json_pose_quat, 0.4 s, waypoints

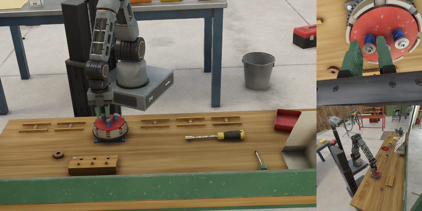R 118 -328 895, 1 0 -100, 88 47 1, 26. Base. Camera 1025 -1490 1740, -43 76 -49, 88 47 -4
{"arm": {"position": [0.118, -0.328, 0.895], "rotation": [0.007, 0.516, 0.856, 0.002], "gripper": 0.026}, "base": [0.000, 0.000, 0.000]}

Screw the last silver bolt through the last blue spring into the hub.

{"arm": {"position": [0.119, -0.328, 0.896], "rotation": [0.003, 0.094, 0.996, -0.003]}}
